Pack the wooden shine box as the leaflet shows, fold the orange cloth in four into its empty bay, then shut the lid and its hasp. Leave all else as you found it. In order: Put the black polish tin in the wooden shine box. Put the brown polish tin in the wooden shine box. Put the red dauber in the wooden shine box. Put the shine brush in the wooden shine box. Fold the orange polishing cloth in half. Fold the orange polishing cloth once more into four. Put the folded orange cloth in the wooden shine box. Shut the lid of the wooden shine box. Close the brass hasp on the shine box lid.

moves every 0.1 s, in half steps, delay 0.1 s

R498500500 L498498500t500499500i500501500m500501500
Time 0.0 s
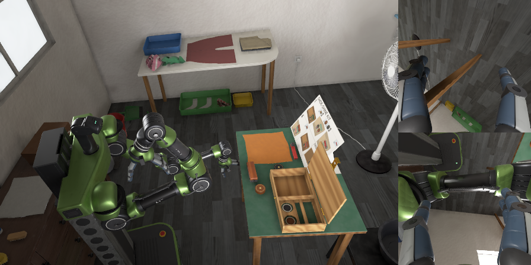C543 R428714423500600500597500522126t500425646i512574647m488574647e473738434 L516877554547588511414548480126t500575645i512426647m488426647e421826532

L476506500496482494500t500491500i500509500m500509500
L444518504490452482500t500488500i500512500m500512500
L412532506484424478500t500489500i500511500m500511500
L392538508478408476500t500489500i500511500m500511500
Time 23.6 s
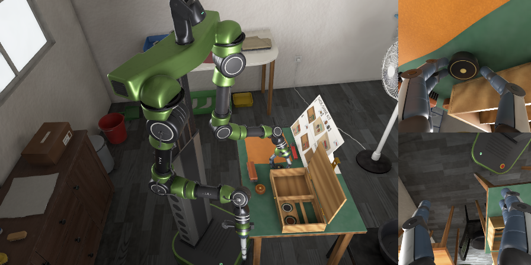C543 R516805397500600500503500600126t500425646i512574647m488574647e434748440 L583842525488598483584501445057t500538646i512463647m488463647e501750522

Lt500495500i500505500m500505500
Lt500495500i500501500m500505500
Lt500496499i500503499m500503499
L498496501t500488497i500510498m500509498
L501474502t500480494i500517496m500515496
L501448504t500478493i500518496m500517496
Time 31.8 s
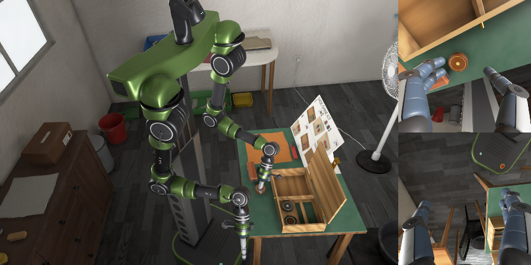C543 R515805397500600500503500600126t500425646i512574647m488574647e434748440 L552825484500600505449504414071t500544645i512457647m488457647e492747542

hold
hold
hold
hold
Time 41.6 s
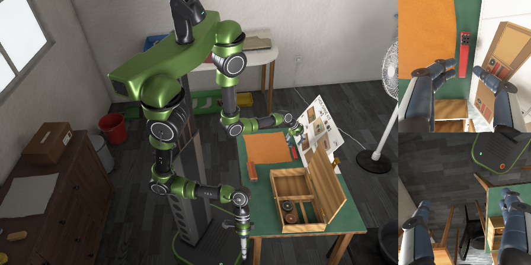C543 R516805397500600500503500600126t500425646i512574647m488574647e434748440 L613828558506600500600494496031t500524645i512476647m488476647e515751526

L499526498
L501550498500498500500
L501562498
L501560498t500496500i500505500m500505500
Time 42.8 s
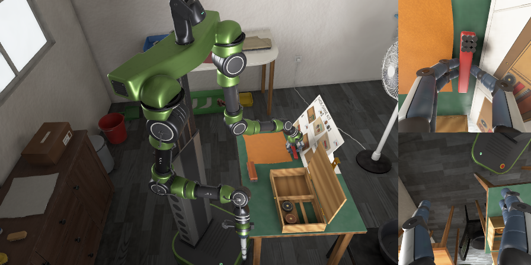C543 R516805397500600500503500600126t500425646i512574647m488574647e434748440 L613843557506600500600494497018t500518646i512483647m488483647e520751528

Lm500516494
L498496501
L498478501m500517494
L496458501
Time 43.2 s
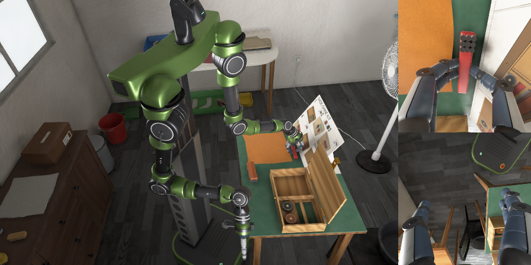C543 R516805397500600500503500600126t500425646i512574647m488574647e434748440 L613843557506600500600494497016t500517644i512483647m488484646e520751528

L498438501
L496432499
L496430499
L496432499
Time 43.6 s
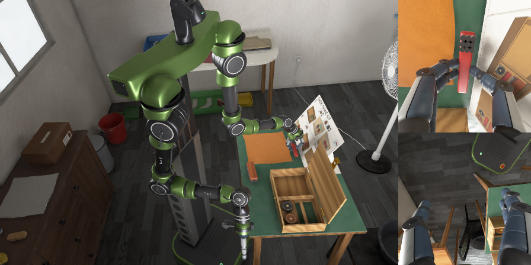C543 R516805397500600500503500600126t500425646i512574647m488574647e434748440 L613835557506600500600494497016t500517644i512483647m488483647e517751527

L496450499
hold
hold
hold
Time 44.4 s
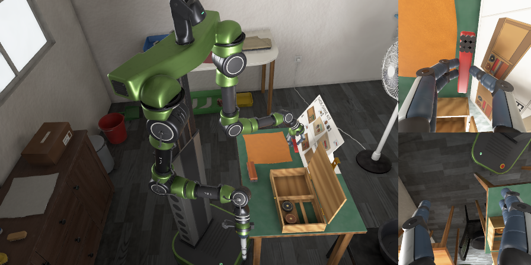C543 R516805397500600500503500600126t500425646i512574647m488574647e434748440 L612826555503600502599497490016t500517644i512483647m488483647e514751526

L456464365530606529500
L456464363529610525500
L456466363526612520500
L455466367518614514500
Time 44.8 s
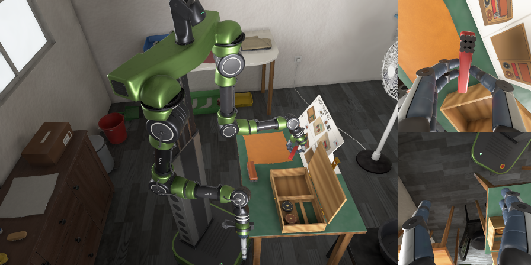C543 R516805397500600500503500600126t500425646i512574647m488574647e434748440 L605820535494598520578517440016t500517644i512483647m488483647e510751526

L455468367511616512500
L457472367503618510500
L460480364495618512500t500482492i500518493m500517493
L465490358489618515500
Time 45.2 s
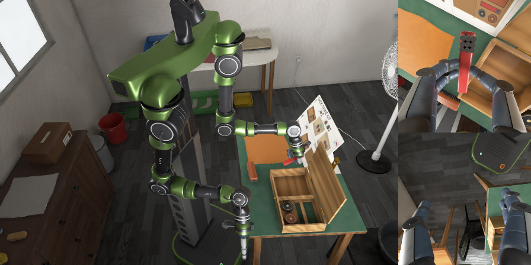C543 R516805397500600500503500600126t500425646i512574647m488574647e434748440 L599815514504596528527526407016t500517644i512483647m488483647e507751527

L470498353486618518500
L476508345488616524500
L479518340491616527500
L484522335497614530500
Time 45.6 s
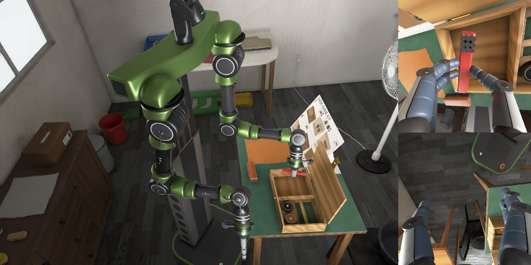C543 R516805397500600500503500600126t500425646i512574647m488574647e434748440 L595815494510597520472522407016t500517644i512483647m488483647e513751527

L485526332502614531500
L486522334505614528500
L485520339501616520500
L481518356487614512500
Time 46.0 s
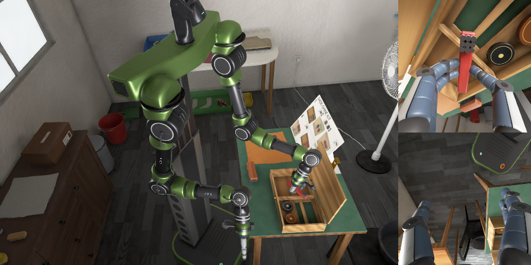C543 R516805397500600500503500600126t500425646i512574647m488574647e434748440 L593820465505599516416513448016t500517644i512483647m488483647e532749516

L479518379474606505500
L481514420474576503500
hold
hold
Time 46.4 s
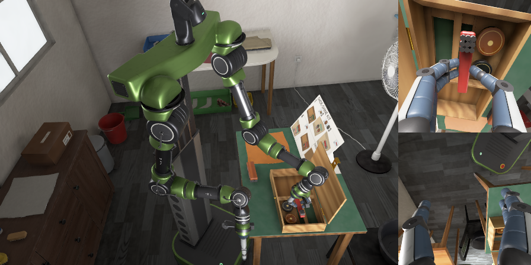C543 R516805397500600500503500600126t500425646i512574647m488574647e433748440 L590823446507600503400507497016t500517644i512483647m488483647e542744503

hold
hold
L500498500
hold
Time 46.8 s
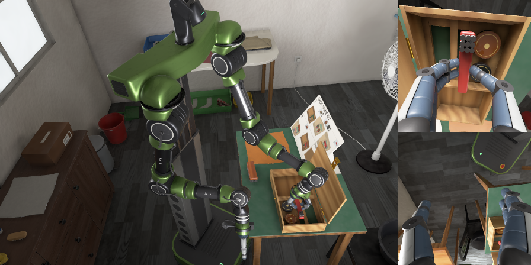C543 R516805397500600500503500600126t500425646i512574647m488574647e433748440 L590823445507600500400507501016t500517644i512483647m488483647e542744502

hold
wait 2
L505516503
L511534503504500499500
L516548504506500498500
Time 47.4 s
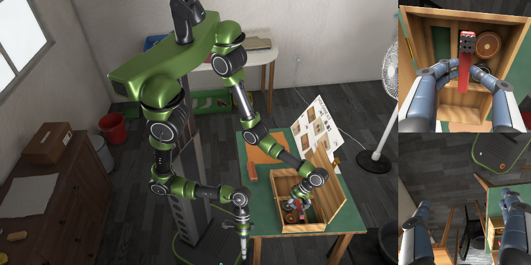C543 R516805397500600500503500600126t500425646i512574647m488574647e433748440 L590824445507600500400507501016t500517644i512483647m488483647e542744502

L516550504506500498500
L511540503
L507528502
L502518501
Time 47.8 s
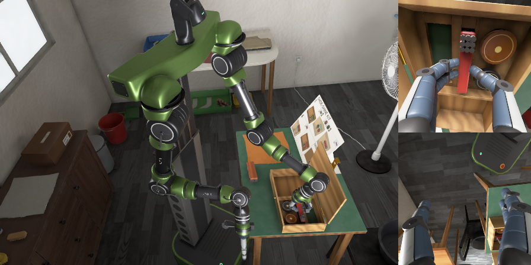C543 R516805397500600500503500600126t500425646i512574647m488574647e433748440 L593832446508600503400507501016t500517644i512483647m488483647e547741498

L498514501
L496508499
L495504495
L494500493
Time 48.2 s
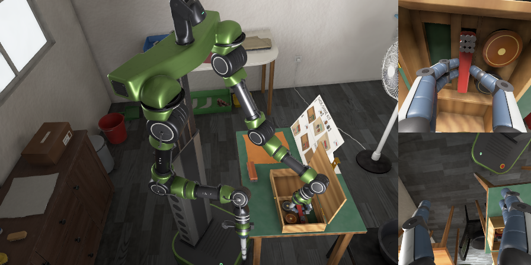C543 R516805397500600500503500600126t500425646i512574647m488574647e433748440 L593834446508600503400508501016t500517644i512483647m488483647e548740496

L492500494
L495500497498500501500
L496502501496500499500
L497504505494500500500t500483493i500519492m500518492
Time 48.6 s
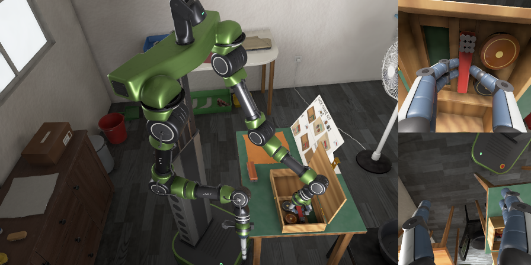C543 R516805397500600500503500600126t500425646i512574647m488574647e433748440 L592834445508600503400508501016t500516644i512483647m488483647e548740496

L497504505492500500500
hold
hold
hold
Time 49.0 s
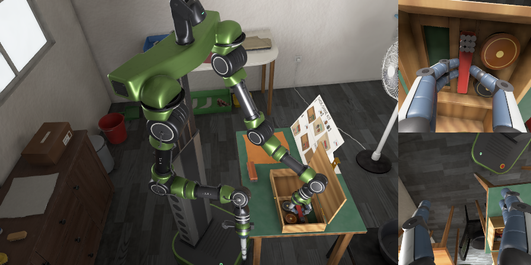C543 R516805397500600500503500600126t500425646i512574647m488574647e433748440 L592835445508600499400508501016t500517644i512483647m488484646e548741497

hold
Lt500491497i500510497m500509497
L494500502t500499500i500501500m500501500
Lt500502500i500499500m500499500
L492498502t500503500i500498500m500498500
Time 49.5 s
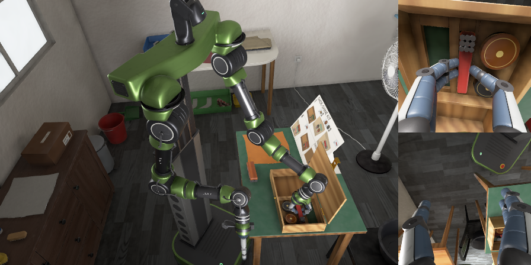C543 R516805397500600500503500600126t500425646i512574647m488574647e433748440 L592835445508600499400508501018t500517645i512482647m488482647e547741498

L492490502i500499499
L492478502
L494458502
L492444502i500499499m500500499
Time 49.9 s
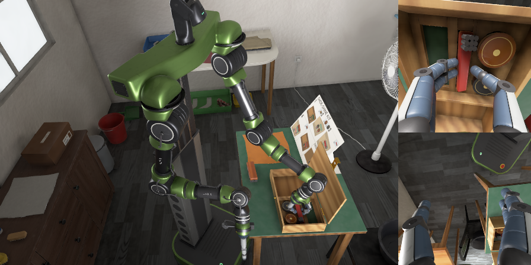C543 R516805397500600500503500600126t500425646i512574647m488574647e433748440 L591833445508600499400508501022t500520644i512480647m488480647e546742498

L492436502i500499500
L492436502t500501501m500499500
L494452502t500502501
L496472501
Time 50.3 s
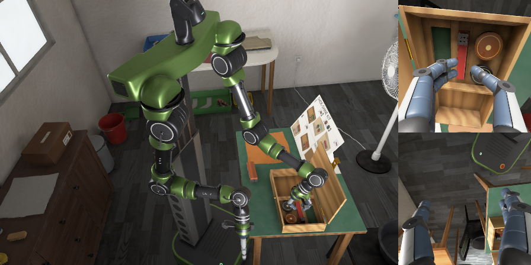C543 R516805397500600500503500600126t500425646i512574647m488574647e433748440 L590824445508600499400508501023t500520645i512479647m488480646e542744502

hold
hold
hold
L478498533493528479500t500504500i500496500m500496500
L455494564487558460500t500513500i500488500m500487500
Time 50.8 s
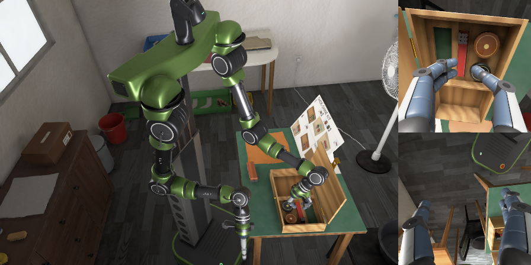C543 R516805397500600500503500600126t500425646i512574647m488574647e433748440 L590821445508600499400508501025t500521645i512479647m488479647e541744502

L435488593485586450500t500516500i500485500m500485500
L432478603489598451500
L432476604498606459500
L436478603504610466500t500502500m500497500
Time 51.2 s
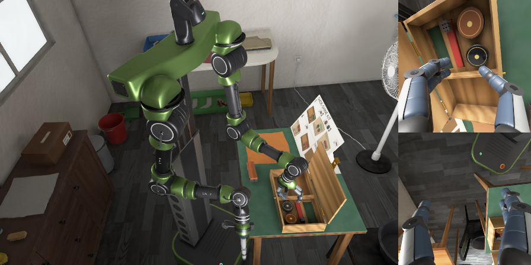C543 R516805397500600500503500600126t500425646i512574647m488574647e433748440 L583820456527595486411530535052t500536646i512466647m488466647e523750518

L439482601509614473500
L441486598513614478500
L439492599516614483500
L437498599519614487500
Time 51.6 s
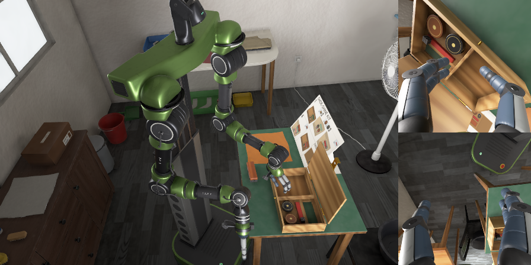C543 R516805397500600500503500600126t500425646i512574647m488574647e434748440 L572817473528591469459540582056t500538645i512464647m488464647e506750536

L437502599522614490500
L439508599525614492500
L440512596525614492500
L440518594527614491500
